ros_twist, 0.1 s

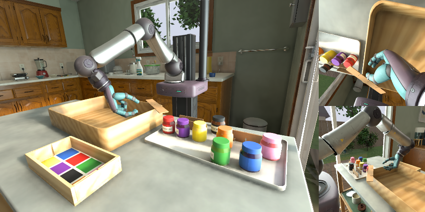R 548 91 118, -79 52 -31, 30 -10 -95, 25, tips 15 27 124, 23 66 125, 6 66 125, -10 40 66, -21 39 59. Base. Camera 1013 546 298, -78 -56 -27, -57 82 -5

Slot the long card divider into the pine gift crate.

twist: {linear: {x: -0.176, y: -0.015, z: -0.057}, angular: {x: 0.13, y: 0.43, z: -0.15}}
gripper: {position: 0.024}
thumb: {thumb_x: 0.000, thumb_y: 0.000, thumb_z: 0.000}
index: {index_x: 0.000, index_y: 0.000, index_z: 0.000}
middle: {middle_x: 0.000, middle_y: 0.000, middle_z: 0.000}
ring: {ring_x: 0.000, ring_y: 0.000, ring_z: 0.000}
little: {little_x: 0.000, little_y: 0.000, little_z: 0.000}
cmd_vel: {linear: {x: 0.000, y: 0.000}, angular: {z: 0.00}}
